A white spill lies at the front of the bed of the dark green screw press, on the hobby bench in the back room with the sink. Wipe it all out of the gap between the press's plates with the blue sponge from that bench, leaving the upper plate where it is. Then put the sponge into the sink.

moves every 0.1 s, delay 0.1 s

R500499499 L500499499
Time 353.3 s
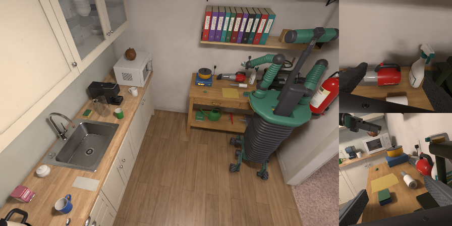C544 R822789689407519533534505594110e866707635 L727758715531552580591508459110e737680603

B499502500
B496508500
B493516500
B490524500
B486531501
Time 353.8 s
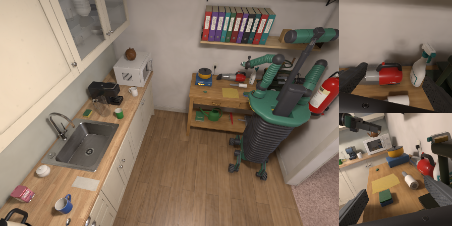C544 R819789688407518533534505594110e862707634 L724758714531552580591509459110e733680603

B482538501
L494500499 B480544501
B478549501
R498499499 B475554501
B474558501
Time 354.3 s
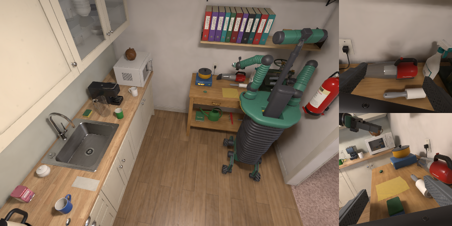C544 R791789684407518533534505594110e838707630 L696758710531552580591508459110e709680599

B473560501
B472562501
B471563501
B471562501
B472560501
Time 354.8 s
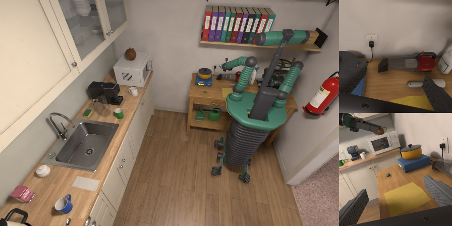C544 R754789678407519532534505594110e802707624 L659758703531552580591508460110e673680592

B474558501
B475555502
B477551501
B479546501
B482540501
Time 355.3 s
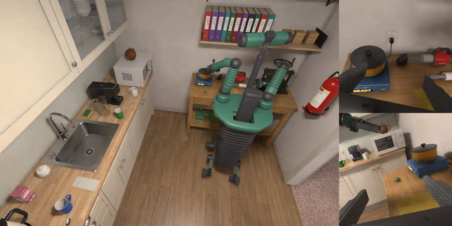C544 R720789672407519532533505594110e768707618 L625758697531551580591508460110e639680585

B485533501
B488526500
B492518500
B496510500
hold
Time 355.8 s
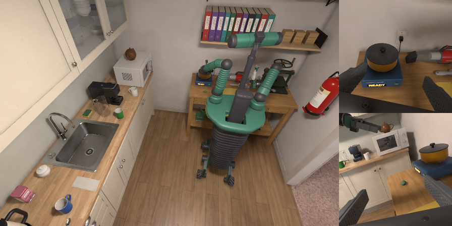C544 R703789669407519532533505594110e750707615 L608758694531551580591508460110e621680582

hold
hold
hold
hold
hold
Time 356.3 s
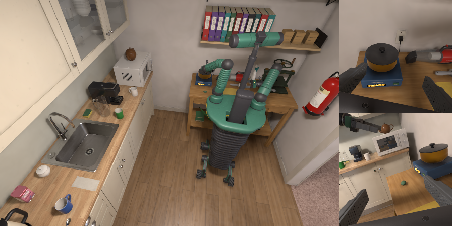C544 R704789669407518532533505594110e749707615 L609758694530552580591508460110e620680582

hold
hold
hold
R502501500500502500500
R505504501499505499500
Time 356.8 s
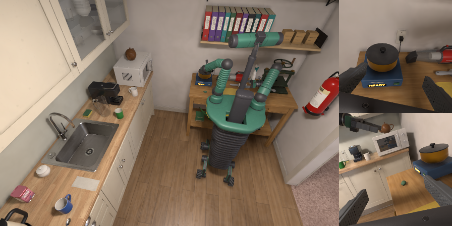C544 R704789669407519532533505594110e749707615 L609758694530552580591508460110e620680582

R509508502498510498500
R513511503497513497500
R516513504497515497500
R517514505497516497500
R518515505497517497500
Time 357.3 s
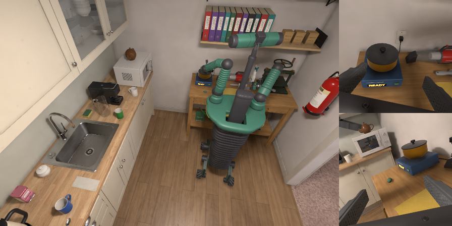C544 R710795671417524550553508585110e750706613 L609758694530552580591508460110e620680582

R518515505496517497500
R518515504496517496500
R518514504496518496500
R519514504496518497500
R519515504496517497500
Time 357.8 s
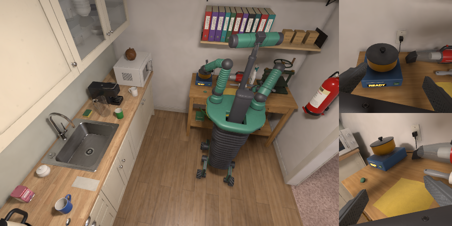C544 R720803674438532572577509563110e752705610 L609758694530552580591508460110e620680582

R519516503496517496500
R518515503497517496500
R518514503497517497500 L499499499
R519515503496518497500
R519515503496518496500
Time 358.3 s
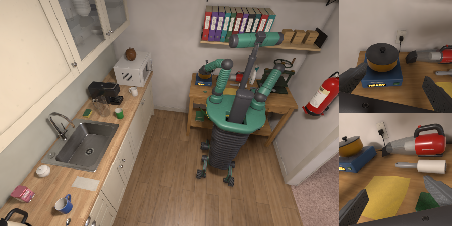C544 R731812677465540585593507535110e752706611 L609758694530552580591508460110e620680582

R519515502496517496500
R520514502496517497500
R519514502496517497500
R518513501497516497500
R515512501497514497500
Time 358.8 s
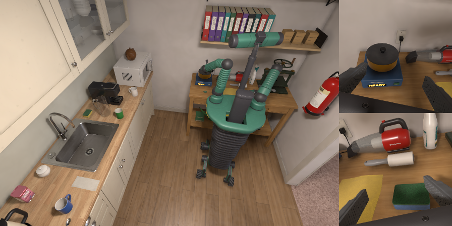C544 R741820678495548588600503504110e750709616 L609758694530552580591508460110e620680582

R512508500498511497500
R507504500499508498500
R503502499
hold
hold
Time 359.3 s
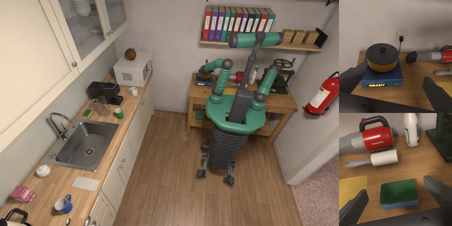C544 R746824678509550586599500490110e748712620 L609758694530552580591508460110e620680582

hold
hold
hold
R499497500
hold
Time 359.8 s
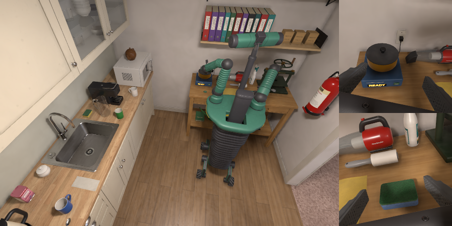C544 R746824678509550586599500490110e748712620 L609758694530552580591508460110e620680582

hold
hold
R500506504
R501513509
R501521515
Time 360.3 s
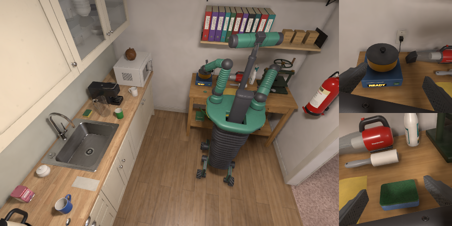C544 R746825680509550586599500490110e748713621 L609758693530552580591508460110e620680582

R501526519
R501525517499500500500
R501521512
R501518507
R500514505
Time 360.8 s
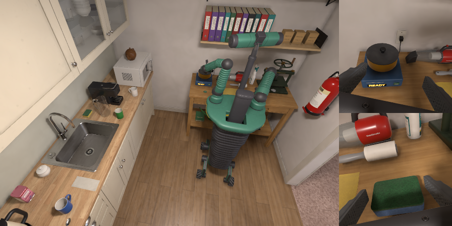C544 R747838688509550586599500490110e749725628 L609758694530552580591508460110e620680582

R500508502
hold
hold
R500498499500501500466
hold
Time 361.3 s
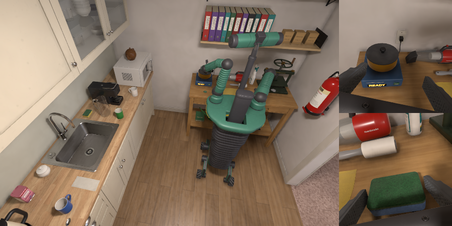C544 R747841689509550586599500489110e750729630 L609758694530552580591508460110e620680582

hold
hold
hold
hold
hold
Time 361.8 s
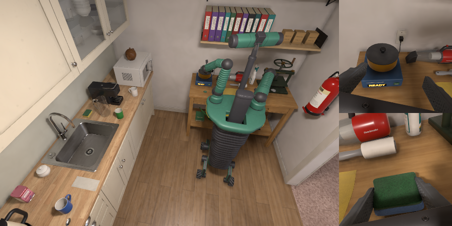C544 R747841689510550586599500489078e750729630 L609758694530552580591508460110e620680582

hold
R499492498
R500483497
R503471494
R509463492
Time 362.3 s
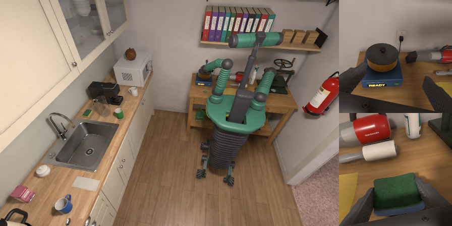C544 R747837689510551586599500489077e749726629 L609758694530552580591508460110e620680582

R526470491
R544482491
R553492492501501500500
R555497493
R554500493500501500500
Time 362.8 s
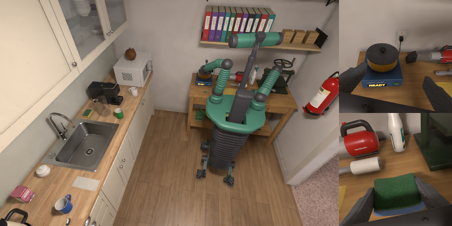C544 R766826685511550586599500488077e754714617 L609758694530552580591508460110e620680582

R554499492500501500500
R554499492
R554499492500502500500
R554499492
R553499492
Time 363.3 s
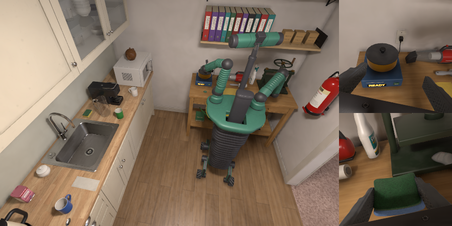C544 R796826681512550586599500486077e765718609 L609758694530552580591508460110e620680582

R553498492500501499500
R553498492500502499500
R550498493
R543499494
R532499495501501500500
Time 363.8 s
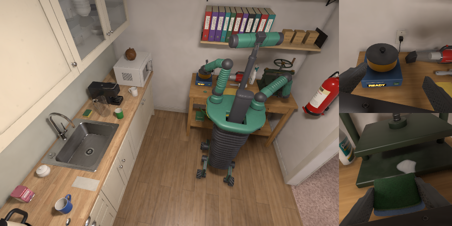C544 R823826678513550585599500484077e774725603 L609758694530552580591508460110e620680582

R521498496
R509497498
R502497499500501499500e498500504
hold
hold
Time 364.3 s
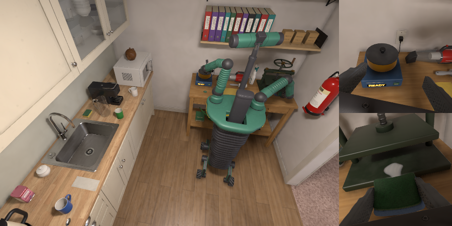C544 R832826677514550586599500484077e777730602 L609758693530552580591508460110e620680582

hold
hold
R499501507
R500503516
R501505526
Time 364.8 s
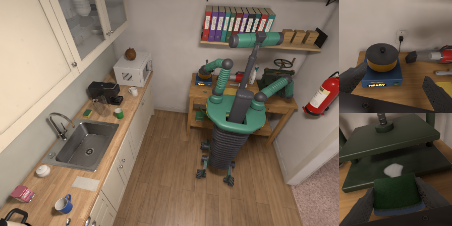C544 R832827679515550586599500483077e777731603 L609758693530552580591508460110e620679582

R503507534500501500500
R503508538
R504506537
R505503535
R505501532
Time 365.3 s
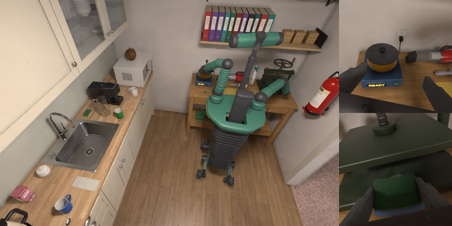C544 R834831697514550585599500483077e776741610 L609758694530552580591508460110e620679582

R505500531
R505500531
R505501527
R503501521
R502504512
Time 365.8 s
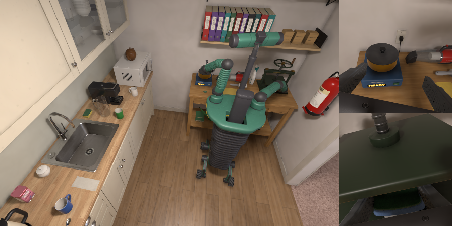C544 R837833713514550585599500483077e773755616 L609758694530552580591508460110e620680582

R500506504
R499507498
R499506494
R498505490
R497503486
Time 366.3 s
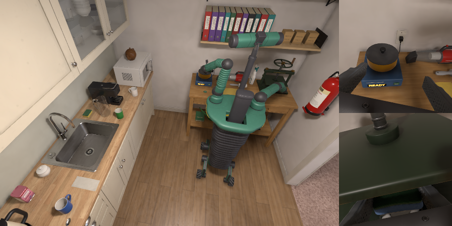C544 R837836714515549586598500483078e773762617 L609758693530552580591508460110e620679582

R496502484
R496502483
R496502483e501487497
R496501483
R496501483
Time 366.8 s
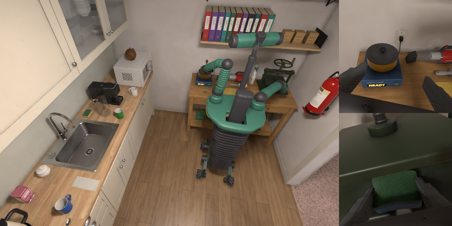C544 R836836707516549586598500482077e775754614 L609758693530552580591508460110e620680582

R496501483
R496497484
R496492485
R497487485
R496483483
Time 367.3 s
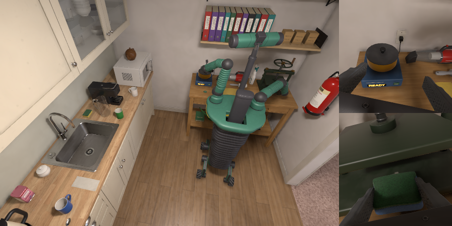C544 R834834700516550585598500482077e776747612 L609758694530552580591508460110e620680582

R494484475
R492487466
R491489461
R491490462e500479487
R493492470
